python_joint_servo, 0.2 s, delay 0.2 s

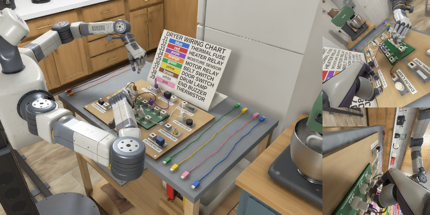R joints 82 68 -90 138 56 -30 -36, 465 -111 68, 78 16 -61, -20 98 -1, 5, tips 17 32 124, 16 60 126, 6 45 66, -10 41 59, -22 40 53. L joints 98 35 -90 80 118 -66 -38, 596 84 123, 0 0 -100, -17 98 0, 10, tips 15 -29 125, 15 -65 125, 6 -44 74, -10 -41 66, -21 -39 59. Torso joints 598. Base. Camera -27 -1065 789, 46 68 -57, 82 -57 -2
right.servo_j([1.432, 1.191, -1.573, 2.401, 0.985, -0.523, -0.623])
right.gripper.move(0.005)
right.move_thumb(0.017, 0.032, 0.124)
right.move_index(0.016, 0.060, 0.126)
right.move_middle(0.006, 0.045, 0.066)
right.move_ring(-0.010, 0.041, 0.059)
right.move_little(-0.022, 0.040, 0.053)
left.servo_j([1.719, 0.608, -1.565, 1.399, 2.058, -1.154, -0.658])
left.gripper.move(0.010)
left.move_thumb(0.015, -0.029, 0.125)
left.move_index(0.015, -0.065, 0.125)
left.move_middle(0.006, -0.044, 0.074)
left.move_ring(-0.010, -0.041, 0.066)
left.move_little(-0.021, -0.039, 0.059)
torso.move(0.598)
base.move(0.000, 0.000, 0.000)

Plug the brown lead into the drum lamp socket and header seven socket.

right.servo_j([1.490, 1.160, -1.595, 2.356, 1.166, -0.568, -0.688])
right.gripper.move(0.000)
right.move_thumb(0.016, 0.037, 0.123)
right.move_index(0.016, 0.054, 0.124)
left.servo_j([1.718, 0.607, -1.565, 1.396, 2.059, -1.155, -0.660])
left.move_thumb(0.015, -0.030, 0.124)
left.move_index(0.016, -0.064, 0.125)
